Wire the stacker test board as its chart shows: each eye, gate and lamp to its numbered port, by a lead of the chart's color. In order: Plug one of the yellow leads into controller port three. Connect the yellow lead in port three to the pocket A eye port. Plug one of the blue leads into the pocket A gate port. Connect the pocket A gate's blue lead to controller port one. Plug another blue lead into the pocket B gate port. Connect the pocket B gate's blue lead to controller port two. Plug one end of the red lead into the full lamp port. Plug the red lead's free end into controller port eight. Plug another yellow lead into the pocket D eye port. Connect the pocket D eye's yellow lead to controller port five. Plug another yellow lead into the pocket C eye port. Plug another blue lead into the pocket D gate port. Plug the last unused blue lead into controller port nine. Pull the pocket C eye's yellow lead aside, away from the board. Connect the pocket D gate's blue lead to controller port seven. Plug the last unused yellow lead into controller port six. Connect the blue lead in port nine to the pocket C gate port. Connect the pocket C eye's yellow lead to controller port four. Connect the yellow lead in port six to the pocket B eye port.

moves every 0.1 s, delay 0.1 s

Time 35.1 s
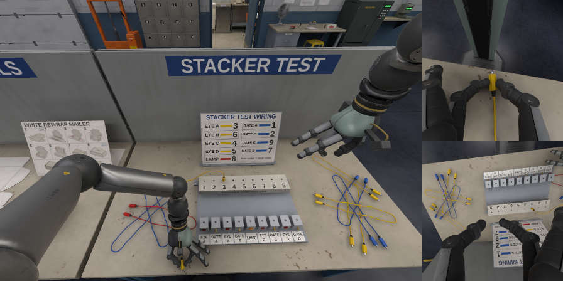C545 R594591327500600500400500500023t500479645i523603629m500519646r477603629e624497261 L480695280505579438401498488008t500514644i523412640m500488646r477398629e420591310 E500545

L499496499i500507504
L499487499i500507504r500506505
L499475499i500506503r500506505
L500464498t500489495i500505502m500516493r500506505
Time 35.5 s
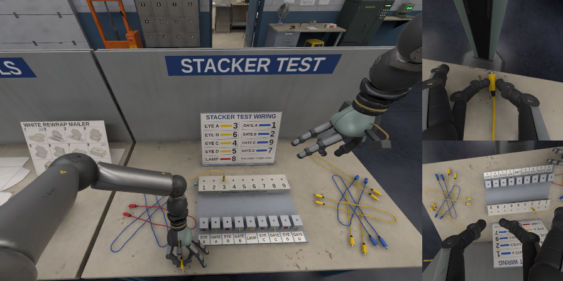C545 R594591327500600500400500500023t500479645i523603629m500519646r477603629e624497261 L480689280505579439401497488008t500514644i523419644m500488646r477404634e418588310 E500545

L500456499t500493498m500510497r500507505
L500451499t500492497m500511496r500507504
L500448499t500491497m500514494r500507504e490463507
L499448499t500489496m500518492r500507504e493459508
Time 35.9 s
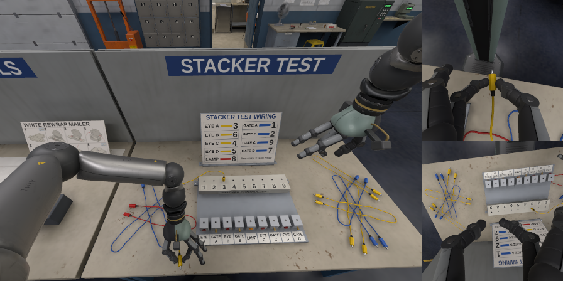C545 R594591327500600500400500500023t500479645i523603629m500519646r477603629e624497261 L480669280505579439401498488009t500514645i523423645m500487647r477412640e412576312 E500545

L499450499t500488495m500520491r500507504e492463504
L500455499t500486494m500522489r500507504e496464504
L500464499499500500500t500485493m500524487r500506503e499468504
L500475499
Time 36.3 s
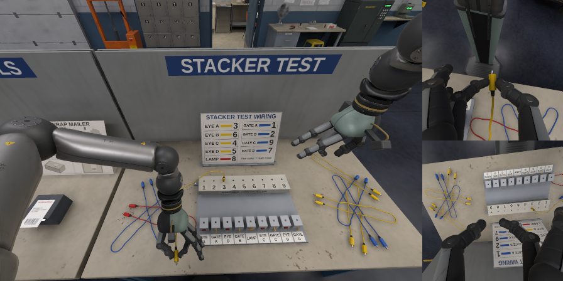C545 R594591327500600500400500500023t500479645i523603629m500519646r477603629e624497261 L480651280505579439401497489008t500513645i523423645m500488646r477418644e410564313 E500545

L499487499t500486494m500521489r500503501
Lt500491497i500501500m500514494r500503501
Lt500493498m500511496
Lr500501500
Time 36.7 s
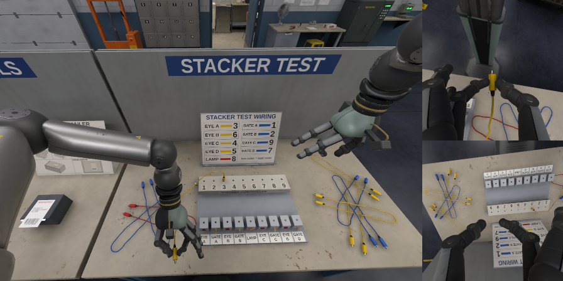C545 R594591327500600500400500500023t500479645i523603629m500519646r477603629e624497261 L480646280505579439401497488009t500514645i523424645m500487646r477423645e409559313 E500545

Li500499500m500512495
Lr500499500
L500495500500501499500
L501488502500502497500
L503486505501504493500
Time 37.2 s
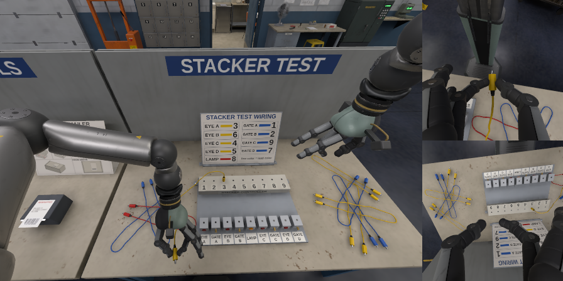C545 R594591327500600500400500500023t500479645i523603629m500519646r477603629e624497261 L480645280505579438401498490009t500514645i523422645m500487647r477422645e408557313 E500545

L504492508501508489500
L504498510502510487500
L504502510502511486500
L504505509503511485500
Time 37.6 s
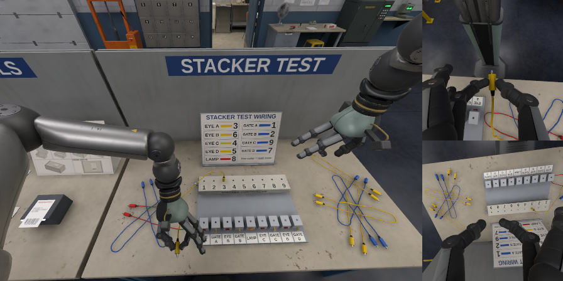C545 R594591327500600500400500500023t500479645i523603629m500519646r477603629e624497261 L482642284510579439401512500009t500514645i523422645m500487647r477422645e407556312 E500545

L504506508503511484500
L503506507503511485500
L503507507504511485500
L503507506504511485500e498499498
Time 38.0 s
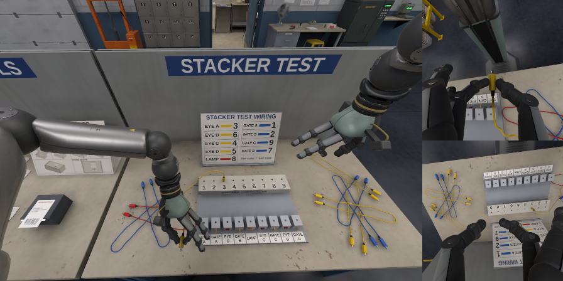C545 R594591327500600500400500500023t500479645i523603629m500519646r477603629e624497261 L484644288517578440407534517009t500514645i523422645m500487647r477422645e405557311 E500545

L503507506505511485500e497500499
L503507507505511485500
L503506507505511485500
L503507507506511485500
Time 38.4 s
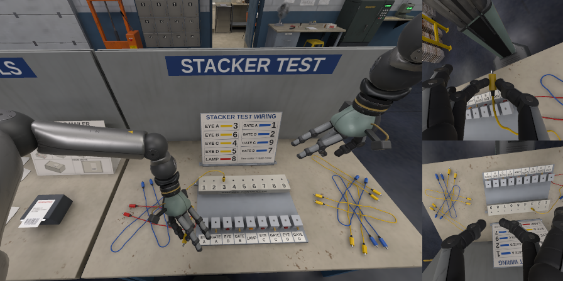C545 R594591327500600500400500500023t500479645i523603629m500519646r477603629e624497261 L486648291525577441422552535009t500514645i523422645m500487647r477422645e404558310 E500545

L503507507506510485500
L503507507506511485500
L503506507507511486500
L503506507507510486500
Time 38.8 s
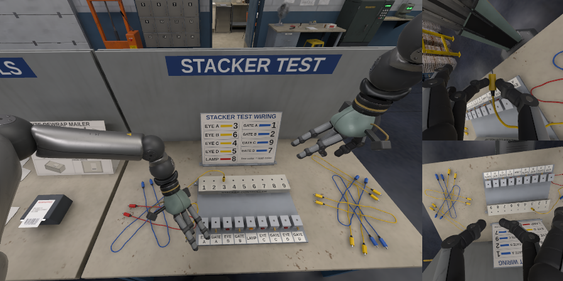C545 R594591327500600500400500500023t500479645i523603629m500519646r477603629e624497261 L488651295532575443442564551009t500514645i523422645m500487647r477422645e402560309 E500545

L503507507507510485500
L503507507507510486500
L503507507508511486500
L503506506508510486500
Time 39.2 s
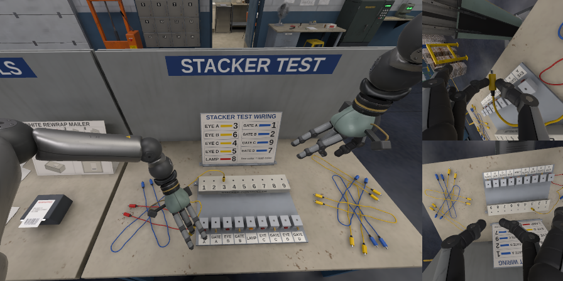C545 R594591327500600500400500500023t500479645i523603629m500519646r477603629e624497261 L490654299540573445469568567009t500514645i523422645m500487647r477422645e401562309 E500545

L503506506508510486500e500500499
L503507507509510486500
L504507507510510486500
L503507506509509487500
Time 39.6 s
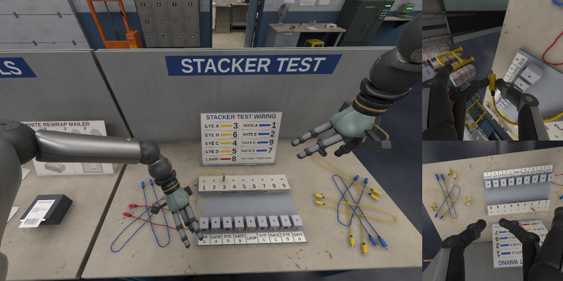C545 R594591327500600500400500500023t500479645i523603629m500519646r477603629e624497261 L492657302547571447495562578009t500514645i523422645m500487647r477422645e401563308 E500545

L503507507510509487500
L503506507510509487500
L503506507510509487500
L503507506511509486500
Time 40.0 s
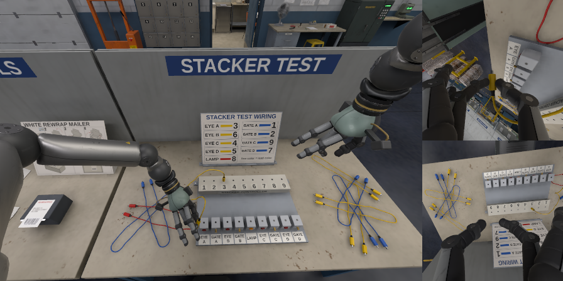C545 R594591327500600500400500500023t500479645i523603629m500519646r477603629e624497261 L493660305553568450515551585009t500514645i523422645m500487647r477422645e401565308 E500545

L503508505511509487500
L502508506511509487500
L503508506511509487500
L503509505512508488500
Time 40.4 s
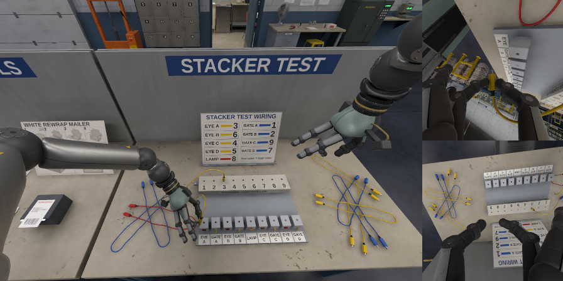C545 R594591327500600500400500500023t500479645i523603629m500519646r477603629e624497261 L495663309559565452536532588009t500514645i523422645m500487647r477422645e401567308 E500545

L502509504512508488500
L501510504512508488500
L501512503512507489500
L501514502511506490500
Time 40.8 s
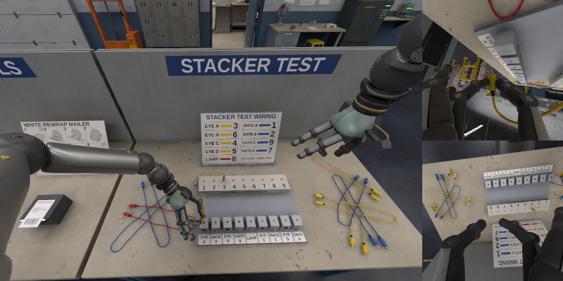C545 R594591327500600500400500500023t500479645i523603629m500519646r477603629e624497261 L496668312566561456552505585009t500514645i523422645m500487647r477422645e401572307 E500545

L501514502508505492500
L501510501505503495500
L501504500
hold
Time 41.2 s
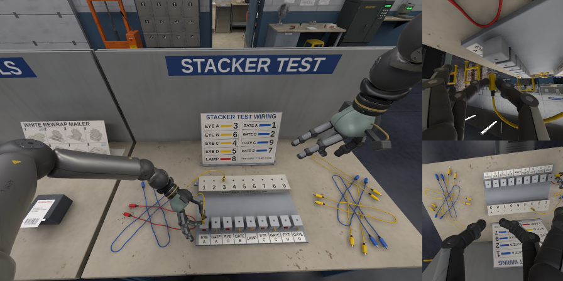C545 R594591327500600500400500500023t500479645i523603629m500519646r477603629e624497261 L497673313569558458557491582009t500514645i523422645m500487647r477422645e402575307 E500545

L499500499
hold
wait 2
L500504502501500502500
L501508504503501503500
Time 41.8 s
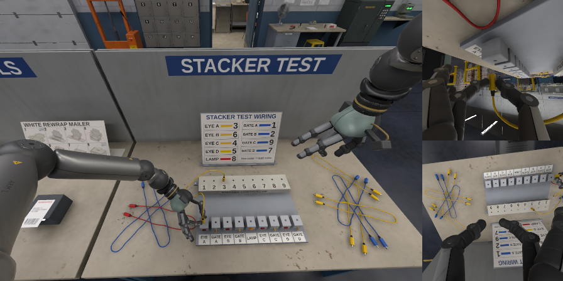C545 R594591327500600500400500500023t500479645i523603629m500519646r477603629e624497261 L497674313569559458557491582009t500514645i523422645m500487647r477422645e403575307 E500545

L501509503
L500508501501500501500
L499506499
L499504499
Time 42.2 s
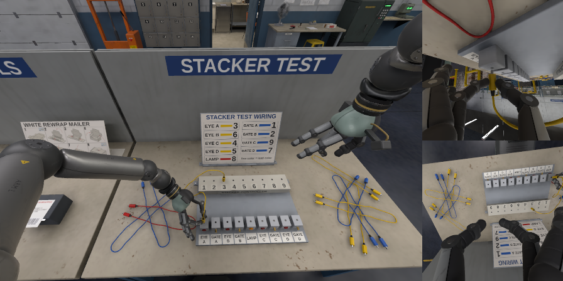C545 R594591327500600500400500500023t500479645i523603629m500519646r477603629e624497261 L497678314567562459558491581009t500514645i523422645m500487647r477422645e405576308 E500545

hold
hold
Lt500492497m500515494
Lt500490496m500517492
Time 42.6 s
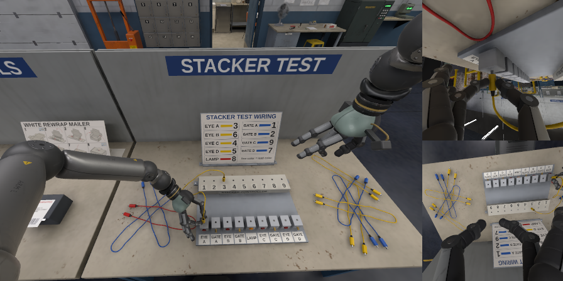C545 R594591327500600500400500500023t500479645i523603629m500519646r477603629e624497261 L497679315567562459558491581009t500514645i523422645m500487647r477422645e405577308 E500545

Lt500489496m500519491
Lt500487494m500521489
Lt500486493m500523488
Lt500485493m500524487
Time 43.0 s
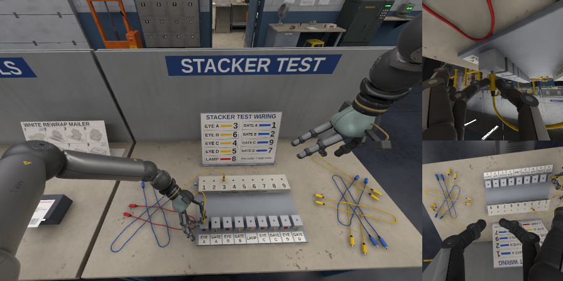C545 R594591327500600500400500500023t500479645i523603629m500519646r477603629e624497261 L497679315567562459558491581008t500514645i523422645m500488646r477422645e405577308 E500545

L500500499t500490496m500517492r500501500
Lt500494498i500501500m500511495
L500499499m500512495
L500497499t500492497i500499500m500515494r500499500
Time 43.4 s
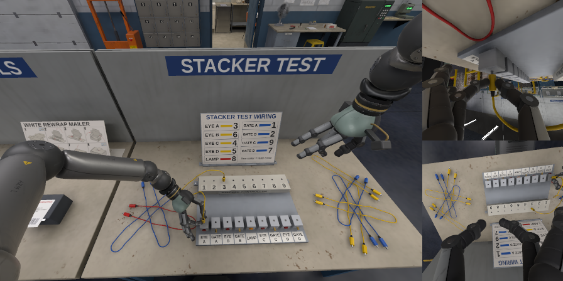C545 R594591327500600500400500500023t500479645i523603629m500519646r477603629e624497261 L497679315567562459558491581008t500513645i523423645m500488646r477423645e405577308 E500545

L500495499i500499500m500516493
Lt500494498m500512495
hold
L500500498
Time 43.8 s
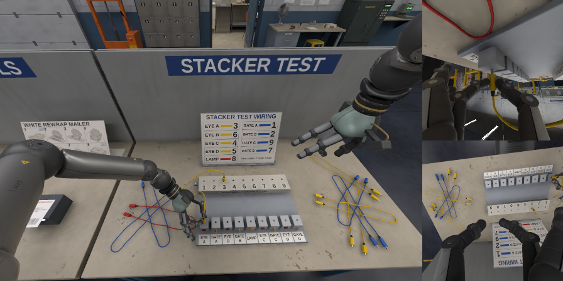C545 R594591327500600500400500500023t500479645i523603629m500519646r477603629e624497261 L497678315567562459558491581009t500514645i523422645m500488646r477422645e405576308 E500545

L500502499
L500503499
L499502499
hold
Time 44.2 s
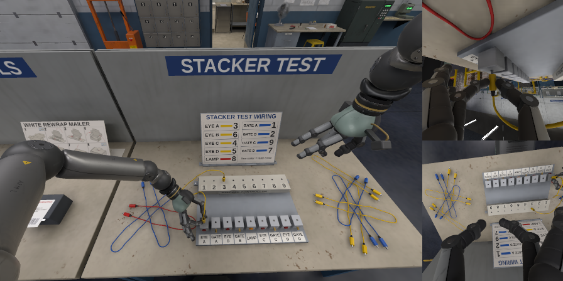C545 R594591327500600500400500500023t500479645i523603629m500519646r477603629e624497261 L498679315567562459558491581009t500514645i523422645m500488646r477422645e405577308 E500545

hold
hold
hold
hold
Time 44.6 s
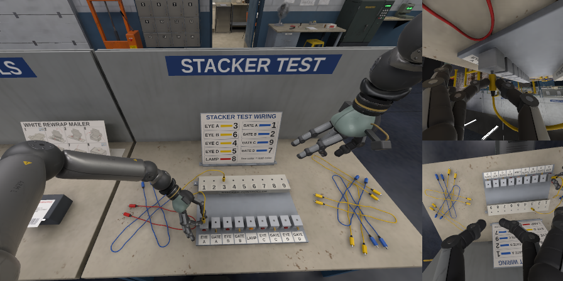C545 R594591327500600500400500500023t500479645i523603629m500519646r477603629e624497261 L497679315567562459558491581009t500514645i523422645m500488646r477422645e405577308 E500545

L500501499t500492497m500514494
L500502499t500489495m500517492
L500504498t500486494m500521490e505502502
L500505498t500484493m500525488e505501502
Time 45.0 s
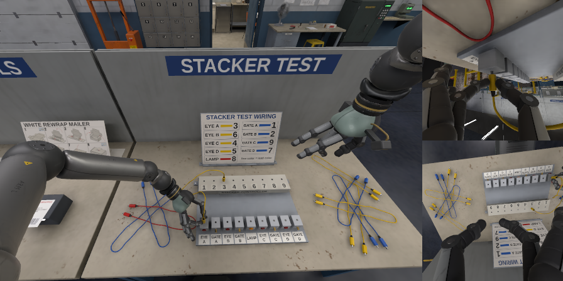C545 R594591327500600500400500500023t500479645i523603629m500519646r477603629e624497261 L498680315567562459558491581008t500514645i523422645m500488646r477422645e406577308 E500545

L500506499t500482492m500528485
L500507499t500480490m500530482
L500509498t500478489m500533480
L501510497t500477488m500534479
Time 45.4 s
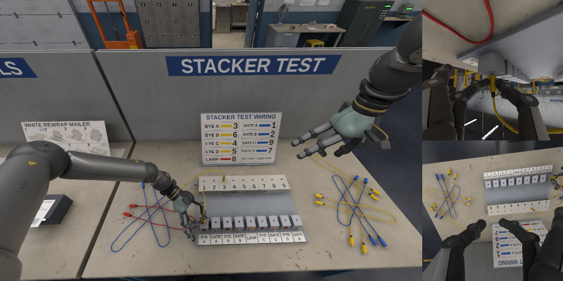C545 R594591327500600500400500500023t500479645i523603629m500519646r477603629e624497261 L498681315568562459558490581007t500513645i523422645m500489645r477422645e407578309 E500545

hold
L500506498t500477487m500534480
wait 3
L500502498t500488495m500518492
L499499499t500500501m500501500
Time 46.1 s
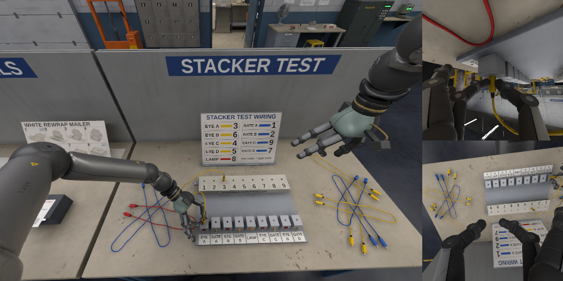C545 R594591327500600500400500500023t500479645i523603629m500519646r477603629e624497262 L498682315568561459558490581006t500512644i523422645m500489645r477422645e407579309 E500545

L500499499t500501500m500499500
L500499499
Lt500500499m500500499
Lt500501499
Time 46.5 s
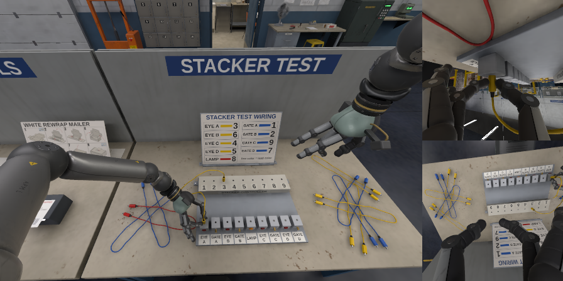C545 R594591327500600500400500500023t500479645i523603629m500519646r477603629e624497261 L498682314567562459558491581011t500515644i523422645m500486646r477422645e407578309 E500545

Lt500505500i500498499m500496500r500498499
L498498500t500507500i500487493m500494501r500487493
L490497505502500504500i500484491m500494501r500483490e496497499
L480495510505500508500t500503501i500484490m500497501r500482489e492490499
L476489513507500511500i500487491r500488492
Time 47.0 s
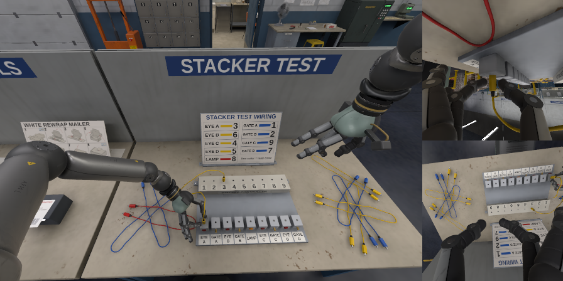C545 R594591327500600500400500500023t500479645i523603629m500519646r477603629e624497261 L495681316565565461558491581022t500521644i523410639m500481646r477410639e404576308 E500545

L476482513509500514500i500490492r500491493e491473501
L484474509507499514500r500495495e490474498
L490470507505497512500i500497497e492476499
L492475506500491510500r500497497
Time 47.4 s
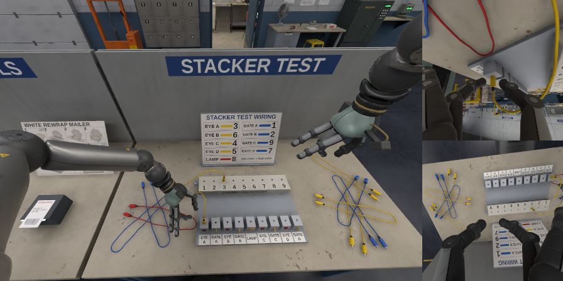C545 R594591327500600500400500500023t500479645i523603629m500519646r477603629e624497261 L487674321553579469558493581023t500521645i523400632m500480647r477400632e401567307 E500545

L493484506496486507500i500497498
L494492505494484505500
L494495505493483505500i500496496
L495497503493483504500i500498498
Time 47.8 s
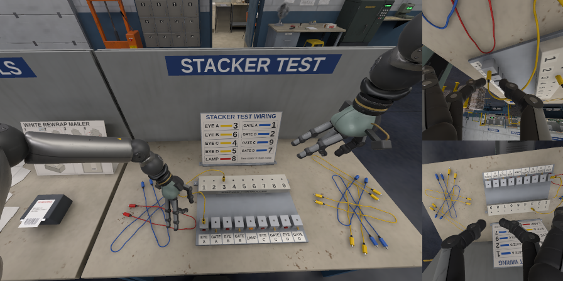C545 R594591327500600500400500500023t500479645i523603629m500519646r477603629e624497261 L483666325548584475540504591023t500521645i523399631m500480647r477400632e396562305 E500545

L495497503494482504500r500496496
L495497503494482504500
L495498503494483504500
L495499503494483504500
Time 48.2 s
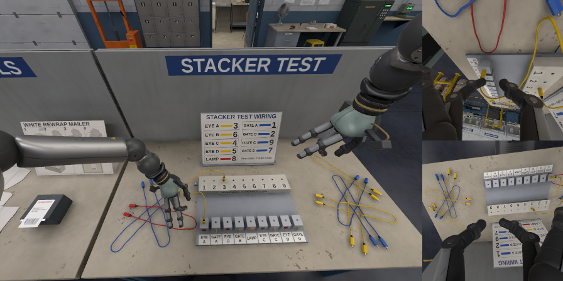C545 R594591327500600500400500500023t500479645i523603629m500519646r477603629e624497261 L481665326549585480517514598023t500521645i523398629m500480647r477400632e394563303 E500545

L495499504494482504500
L495499504494482503500
L496499503494483503500
L495499503493483503500
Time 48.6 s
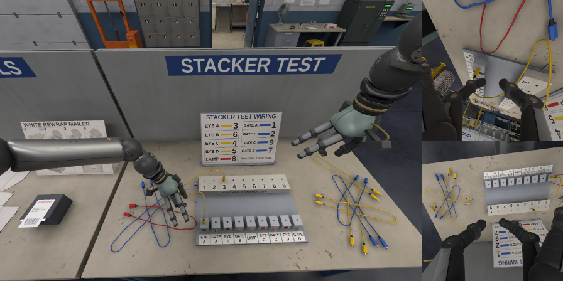C545 R594591327500600500400500500023t500479645i523603629m500519646r477603629e624497261 L479665329549586485490523597023t500521645i523398629m500480647r477400632e391564301 E500545

L495499503494483502500
L495500503494483502500e496499496
L495499503494483502500e497500497
L495499504494482502500e497502497
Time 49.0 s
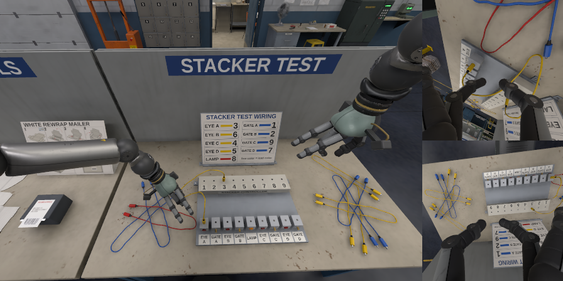C545 R594591327500600500400500500023t500479645i523603629m500519646r477603629e624497261 L477665331549586489462532587023t500521645i523398629m500480647r477400632e388565298 E500545

L495500503494482502500
L496499504494482502500
L496499504494482501500
L495499503494483501500
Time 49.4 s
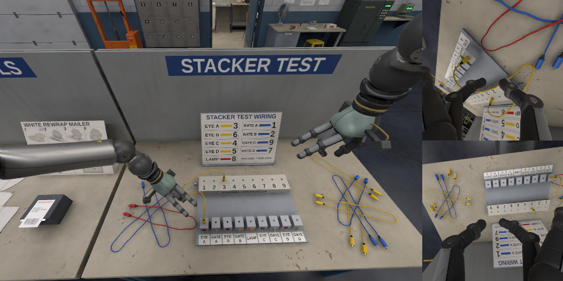C545 R594591327500600500400500500023t500479645i523603629m500519646r477603629e624497261 L475665333549587494442538572023t500521645i523398629m500480647r477400632e387566296 E500545

L495499503494483501500
L495500503494482501500
L495499503494482500500
L495499503494483500500
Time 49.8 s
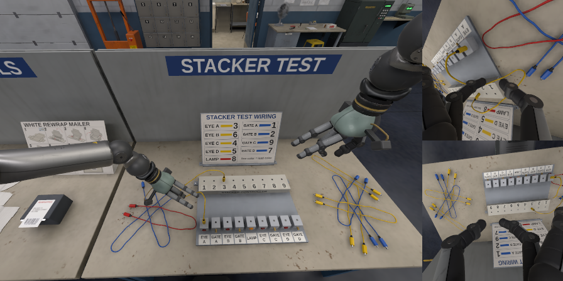C545 R594591327500600500400500500023t500479645i523603629m500519646r477603629e624497261 L473665335549587499423543547023t500521645i523398629m500480647r477400632e384568293 E500545

L495500503494483500500
L496499504494482499500
L496499503494483499500
L497499501496490500500
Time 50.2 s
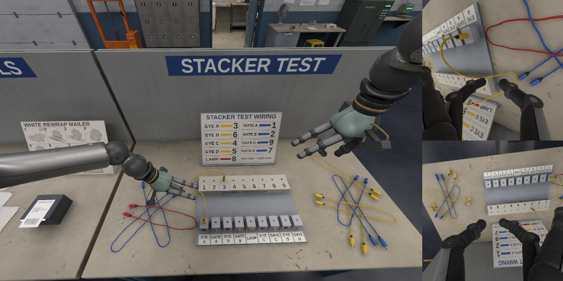C545 R594591327500600500400500500023t500479645i523603629m500519646r477603629e624497261 L471665337549587504414547520023t500521645i523398629m500480647r477400632e382570291 E500545

L499499500
hold
hold
hold
hold
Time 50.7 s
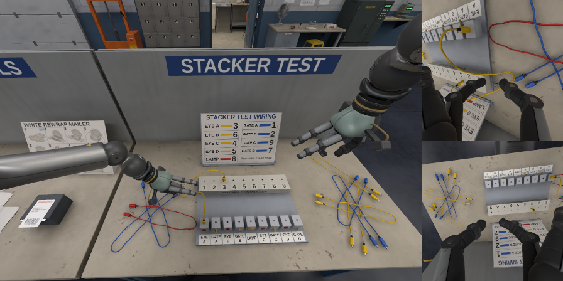C545 R594591327500600500400500500023t500479645i523603629m500519646r477603629e624497261 L470665338549587505413548515023t500521645i523398629m500480647r477400632e382570291 E500545

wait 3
L498499501498492499500
L496499503495485499500e498499498
L495500503494482499500
L496499503494482499500
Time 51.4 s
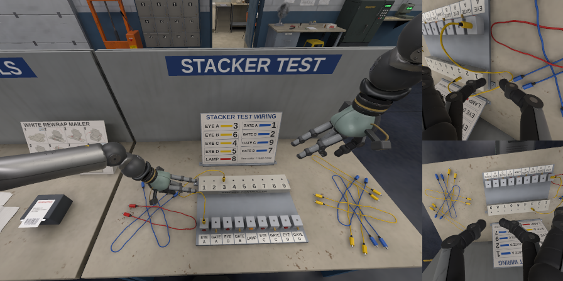C545 R594591327500600500400500500023t500479645i523603629m500519646r477603629e624497261 L470665338549587507413549503023t500521645i523398629m500480647r477400632e381570290 E500545

L496500503494483498500
L495500503494483498500
L495500504494482498500
L495500504494482498500
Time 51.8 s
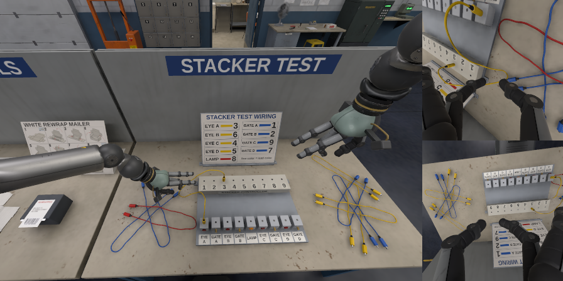C545 R594591327500600500400500500023t500479645i523603629m500519646r477603629e624497261 L468665340548587511417550475023t500521645i523398629m500480647r477400632e380571288 E500545

L496500503494483498500
L496500503494483497500
L495501503494482497500
L495501503494482497500
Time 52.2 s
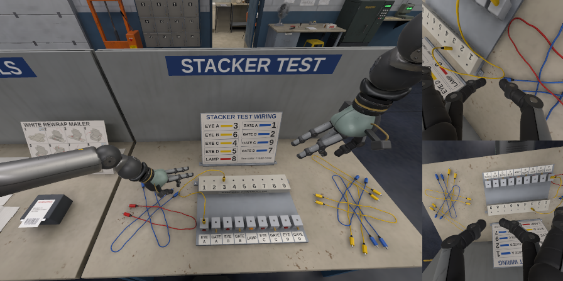C545 R594591327500600500400500500023t500479645i523603629m500519646r477603629e624497261 L466665343548586516429549450023t500521645i523398629m500480647r477400632e379572286 E500545

L496501503495483497500e499501498
L496502503495483496500
L496503503494482496500
L496504502494482496500
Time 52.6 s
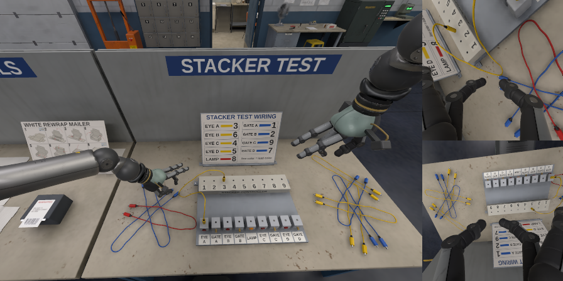C545 R594591327500600500400500500023t500479645i523603629m500519646r477603629e624497261 L464667345547585522451546426023t500521645i523398629m500480647r477400632e377574283 E500545

L497504502495483496500
L497505501494483496500
L498505501494483495500
L498505501495483495500
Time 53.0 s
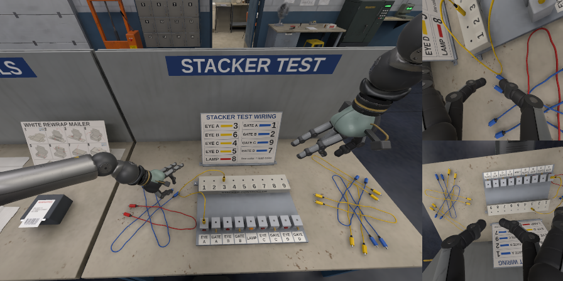C545 R594591327500600500400500500023t500479645i523603629m500519646r477603629e624497261 L462669346546585526475541412023t500521645i523398629m500480647r477400632e377577281 E500545

L499505500495483495500
L499506499494483495500
L499506500495483495500e501504499
L500505500495483494500
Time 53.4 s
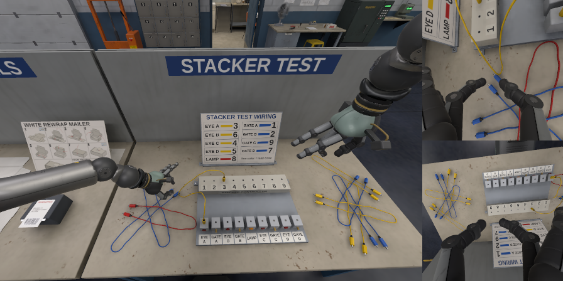C545 R594591327500600500400500500023t500479645i523603629m500519646r477603629e624497261 L461672347546584531502533406023t500521645i523398629m500480647r477400632e376579280 E500545

L500505499495483494500
L499507498495483494500
L500506499495483494500
L500506499494483494500
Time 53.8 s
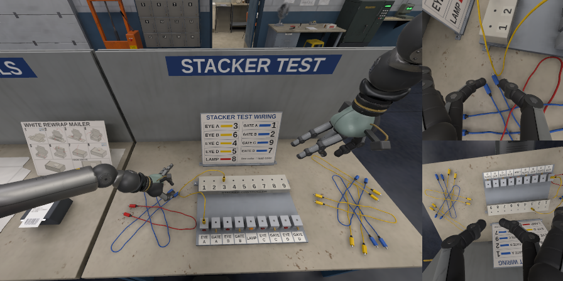C545 R594591327500600500400500500023t500479645i523603629m500519646r477603629e624497261 L461675347545582535529524407023t500521645i523398629m500480647r477400632e376582277 E500545

L500506499495484493500
L500506499495484493500
L500507498495483493500
L500507498495483493500
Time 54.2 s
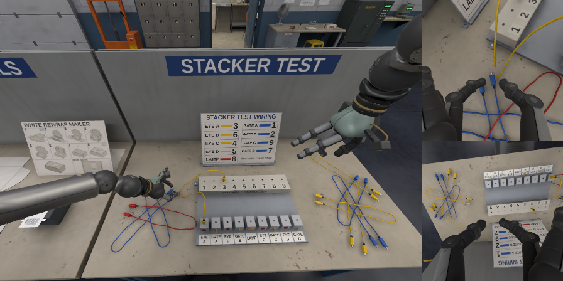C545 R594591327500600500400500500023t500479645i523603629m500519646r477603629e624497261 L461677347544581539550514415023t500521645i523398629m500480647r477400632e376584276 E500545

L500509498495484493500e501506498
L500509499496486493500e502505500
L500510499497488494500
L500509498498492496500
